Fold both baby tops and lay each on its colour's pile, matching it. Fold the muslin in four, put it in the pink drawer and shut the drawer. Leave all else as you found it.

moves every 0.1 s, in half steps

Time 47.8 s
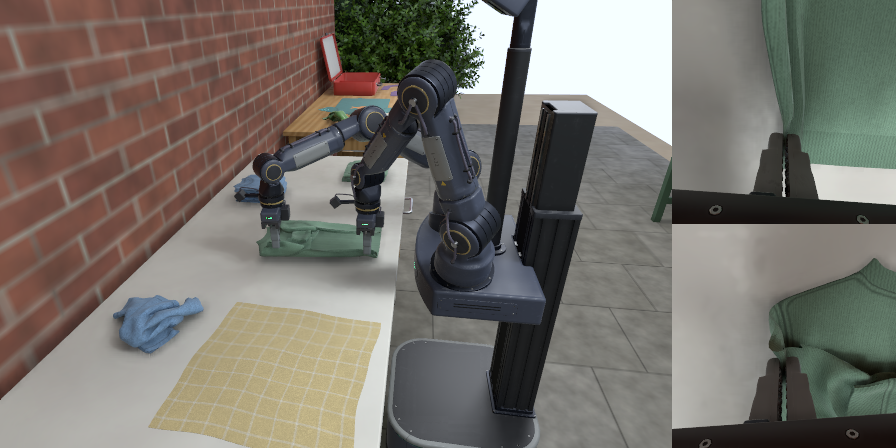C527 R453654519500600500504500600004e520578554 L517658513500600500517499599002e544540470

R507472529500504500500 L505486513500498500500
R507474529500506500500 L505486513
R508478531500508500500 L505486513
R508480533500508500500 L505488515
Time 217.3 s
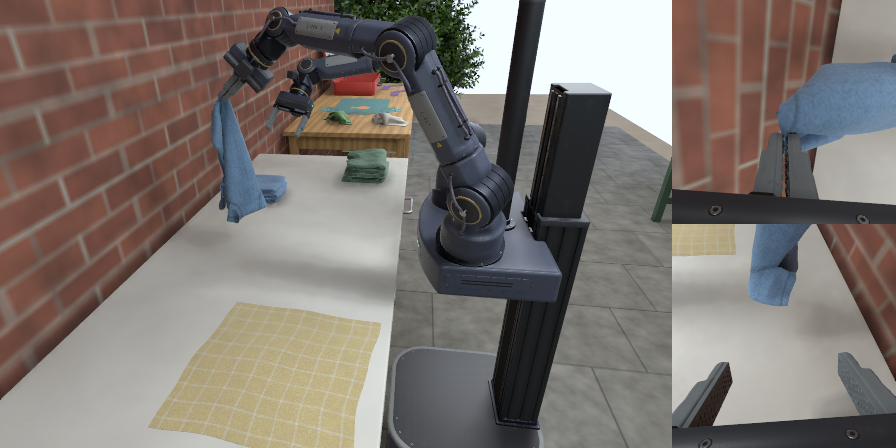C527 R454592589463568437408482534090e553540615 L427552525427567513566574489002e533521470

hold
hold
hold
hold
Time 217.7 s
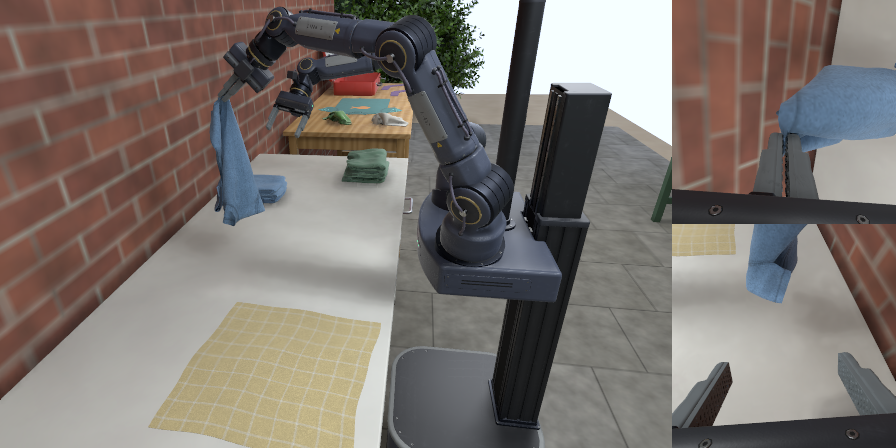C527 R454592589463568437408482534090e553540615 L427552525427567513566574489002e533521470

hold
hold
hold
hold
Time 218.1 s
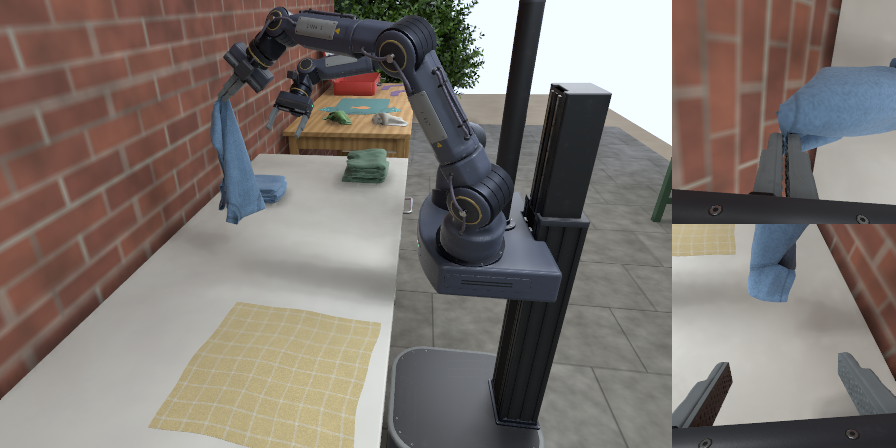C527 R454592589463568437408482534090e553540615 L427552525427567513566574489002e533521470

hold
hold
hold
hold
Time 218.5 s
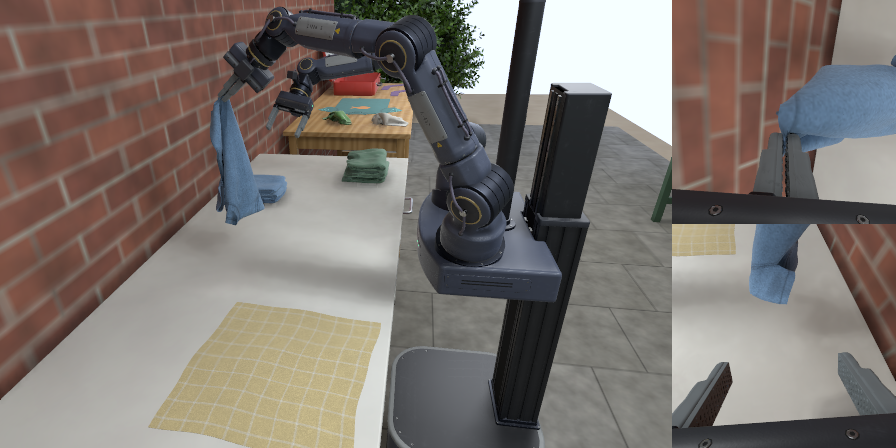C527 R454592589463568437408482534090e553540615 L427552525427567513566574489002e533521470

hold
hold
hold
hold
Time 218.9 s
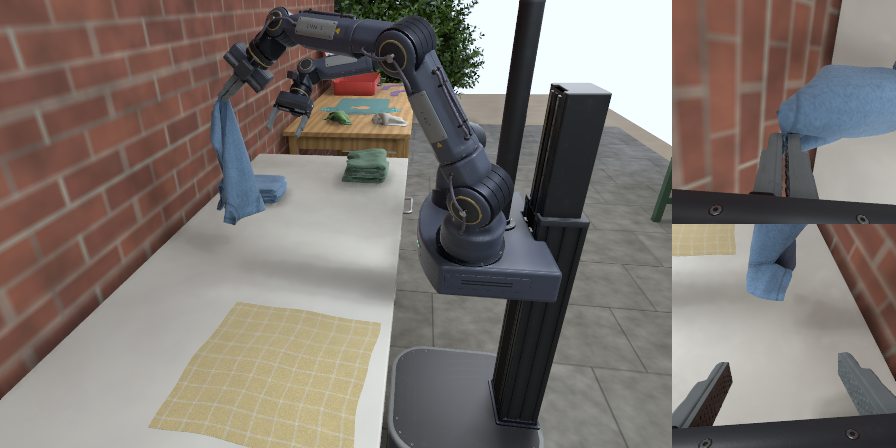C527 R454592589463568437408482534090e553540615 L427552525427567513566574489002e533521470

hold
hold
hold
hold
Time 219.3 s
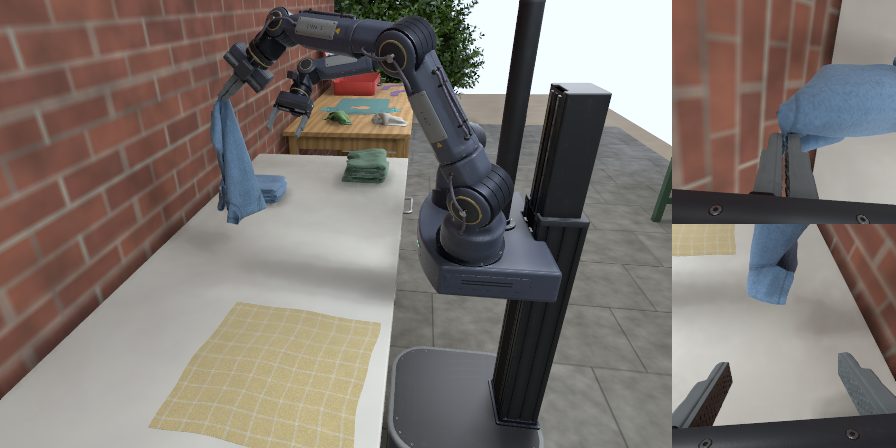C527 R454592589463568437408482534090e553540615 L427552525427567513566574489002e533521470

hold
hold
hold
hold
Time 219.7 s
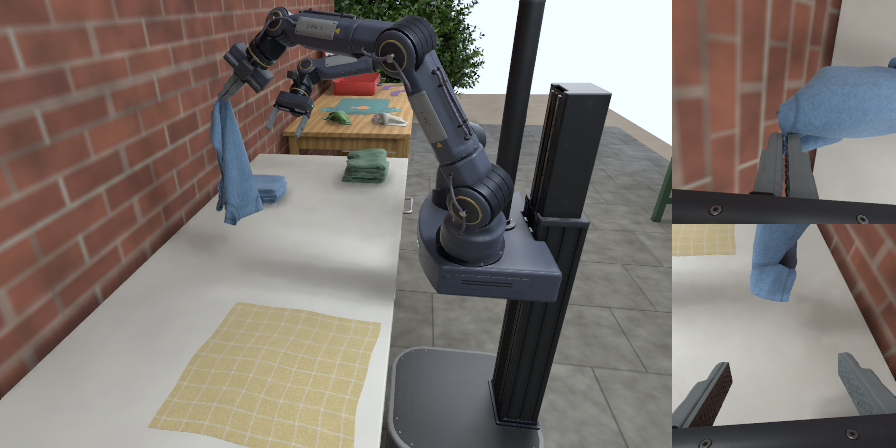C527 R454592589463568437408482534090e553540615 L427552525427567513566574489002e533521470

hold
hold
hold
hold
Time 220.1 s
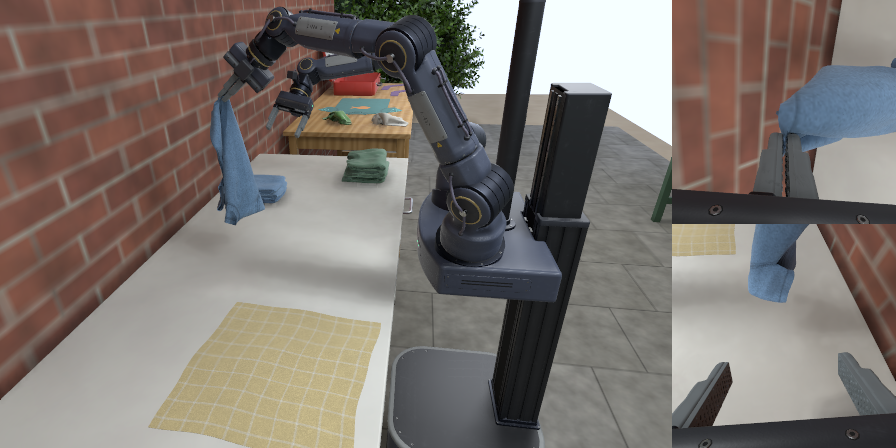C527 R454592589463568437408482534090e553540615 L427552525427567513566574489002e533521470

hold
hold
hold
hold
hold
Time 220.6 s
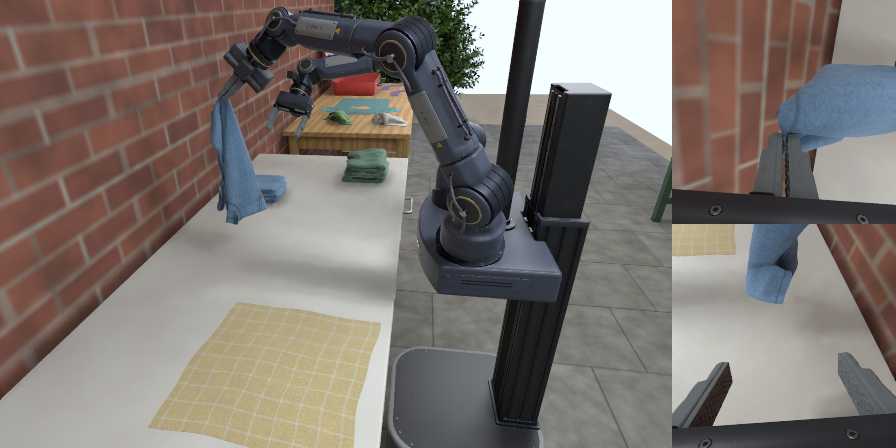C527 R454592589463568437408482534090e553540615 L427552525427567513566574489002e533521470

hold
hold
R508500497 L511504496500508500500
R513502496500498498500 L523508492500516500500
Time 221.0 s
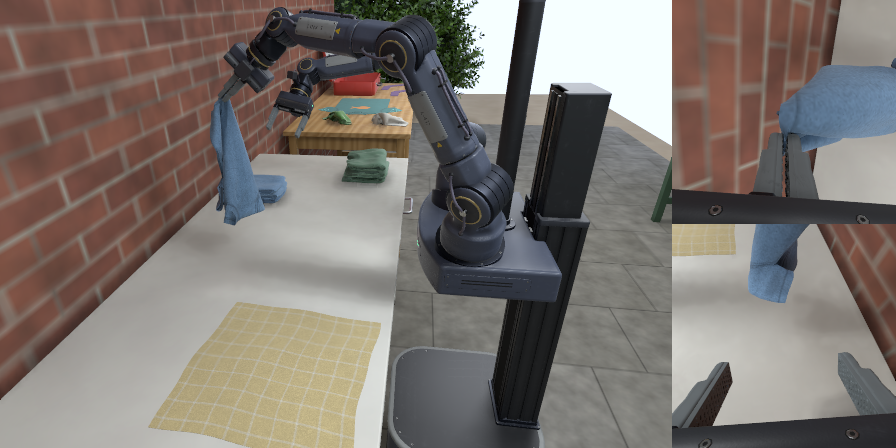C527 R454592589463568437408482534090e553540615 L428553525427567514566574487002e533520469

R519502495 L532512488500524500500
R523504492500498498500 L540518487502528500500
R525506492500498498500 L543520489502530500500
R525506492499496496500 L543518489500532500500
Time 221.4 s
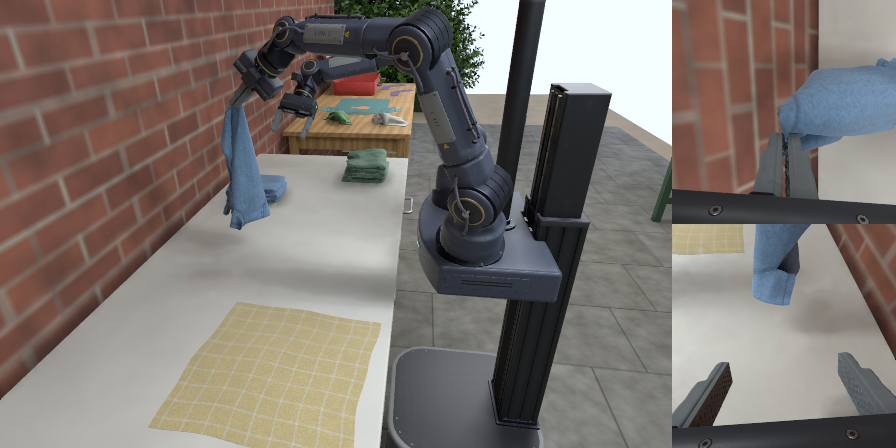C527 R458593588465569436407483533090e556538615 L435556524430567526563574477002e538518458

R525506492 L543518489500534500500
R525506492500498498500 L543518489500534500500
R525506490500498498500 L543518489500532500500
R527506489499496496500 L541518489500532500500
